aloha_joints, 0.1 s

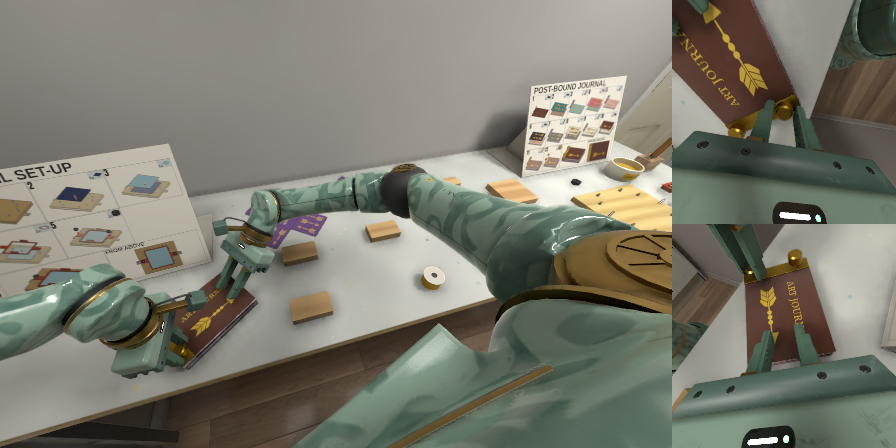R joints 72 23 -90 70 -72 65 -101, 480 7 42, -24 74 -63, 95 31 1, 30. L joints 97 31 -116 112 -122 78 -51, 403 123 47, 1 0 -100, -93 37 -1, 28. Torso joints 352. Base. Head -34 47. Camera 124 -45 538, 56 -38 -73, -57 -83 0
[1.701, 0.536, -2.025, 1.954, -2.126, 1.367, -0.881, 0.25, 1.264, 0.407, -1.577, 1.230, -1.255, 1.127, -1.756, 0.27, 0.352, 0.000, 0.000, 0.000, -0.600, 0.823]

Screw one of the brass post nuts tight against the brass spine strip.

[1.702, 0.535, -2.026, 1.950, -2.123, 1.366, -0.892, 0.33, 1.258, 0.396, -1.592, 1.214, -1.269, 1.121, -1.753, 0.27, 0.352, 0.000, 0.000, 0.000, -0.600, 0.823]
